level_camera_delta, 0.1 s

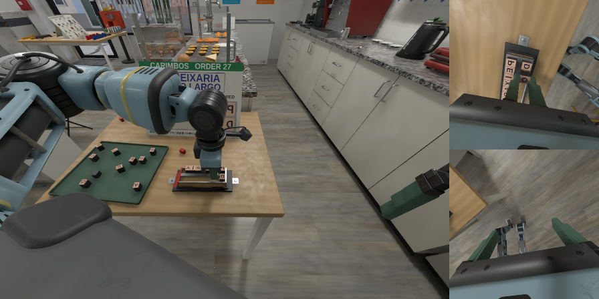R 308 227 70, 0 100 0, 91 0 -41, 110. L -31 368 269, 0 100 1, -2 1 -100, 19. Base. Camera 442, 0 71 70, 100 0 0

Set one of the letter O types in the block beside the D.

R500501500 L499505500500500500494 B500500500
